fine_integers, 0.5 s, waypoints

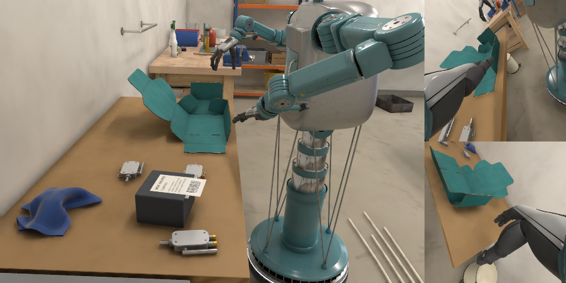R 369 -314 1017, 4 2 -100, 86 52 4, 89, tips 15 -5 125, 21 99 125, 4 99 125. L 289 339 926, 4 -10 -99, -46 88 -11, 30, tips 57 -103 74, 26 -143 97, 4 -153 102. Base. Camera 415 1293 1331, 0 -92 -40, -100 -1 2
36894,-31423,101674,15340,27143,481,8872,1533,-498,12463,2130,9893,12549,425,9855,12518,28870,33939,92615,-7353,30303,-1626,2969,5654,-10344,7412,2646,-14304,9686,385,-15322,10206,0,0,0

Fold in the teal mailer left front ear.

39988,-25757,102153,16558,26582,212,7692,1499,38,12477,2118,9178,12592,427,9209,12517,28864,33370,91629,-6904,30343,-1785,2899,5467,-10438,7435,2641,-14311,9733,392,-15327,10199,0,14,1
